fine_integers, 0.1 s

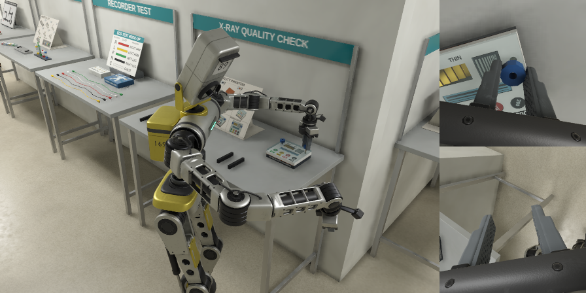R 571 -188 145, 18 49 -85, -1 -87 -50, 44. L 480 445 80, 0 0 -100, 49 -87 0, 27. Base. Camera 411 -1219 984, -19 85 -49, 98 22 0
57125,-18750,14524,-26114,741,-2312,4439,48043,44462,7994,30372,7982,0,2685,0,0,0

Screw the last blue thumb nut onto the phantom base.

57125,-18764,14523,-26113,742,-2313,4439,48034,44449,7349,30380,7964,24,0,0,2,2
